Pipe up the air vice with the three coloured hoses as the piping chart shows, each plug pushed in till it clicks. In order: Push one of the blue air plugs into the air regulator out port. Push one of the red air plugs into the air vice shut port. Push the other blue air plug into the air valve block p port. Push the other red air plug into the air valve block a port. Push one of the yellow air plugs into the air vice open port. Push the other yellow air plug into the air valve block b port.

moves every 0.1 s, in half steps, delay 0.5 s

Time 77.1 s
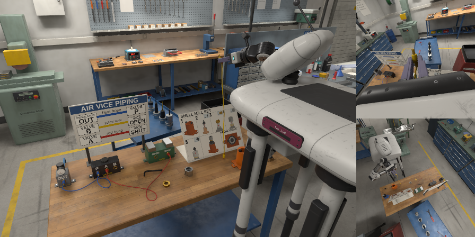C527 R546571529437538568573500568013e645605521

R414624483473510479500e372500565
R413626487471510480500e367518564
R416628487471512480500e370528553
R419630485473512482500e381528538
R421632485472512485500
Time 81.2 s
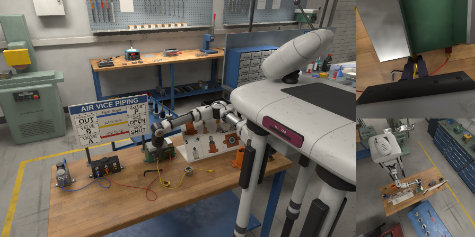C527 R467710529493598516591500541013e556637543

R490498525e496494498
R492498521e496492498
hold
hold
hold
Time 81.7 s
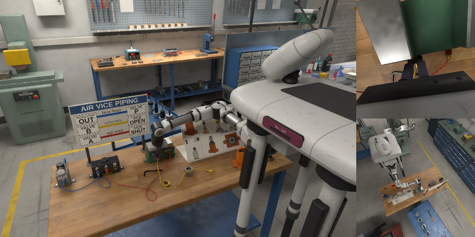C527 R467710529493599516591500541013e556637543

R497498508
R501498499506502503514
hold
R501498499
hold
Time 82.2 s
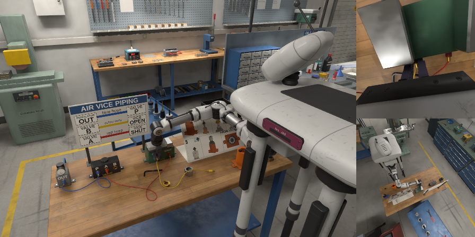C527 R466710530494599515591500541013e556637543

hold
hold
hold
R502484496
R503466494500500500506
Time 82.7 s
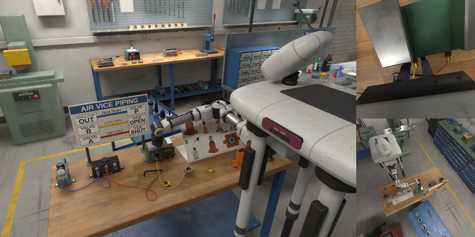C527 R467710530492598518592500540027e556636543

R503452492e506470500
R505444490
R506436486
R508436482
R508448485
R505466490e500478497
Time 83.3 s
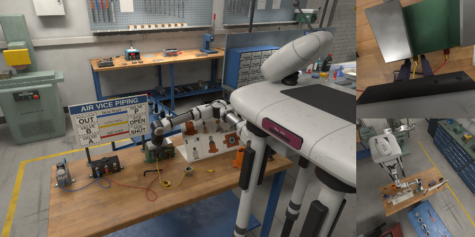C527 R467705529492598518592500540027e557633543

R500484494e501484499
hold
hold
hold
R501500501
